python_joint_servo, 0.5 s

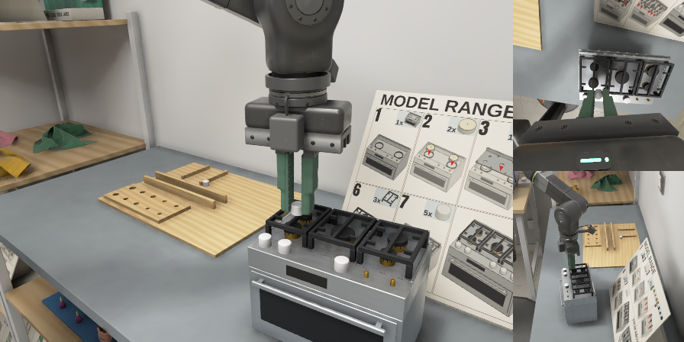R joints 47 45 70 0 65 -53, 405 -463 182, 0 0 -100, 10 -99 0, 15. Torso joints 482. Base. Camera 5 -650 393, 80 49 -36, 51 -86 -4
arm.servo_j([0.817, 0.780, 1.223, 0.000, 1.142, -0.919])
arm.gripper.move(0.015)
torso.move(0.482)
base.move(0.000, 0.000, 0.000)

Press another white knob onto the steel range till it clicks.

arm.servo_j([0.956, 0.909, 1.009, -0.002, 1.221, -0.896])
arm.gripper.move(0.000)
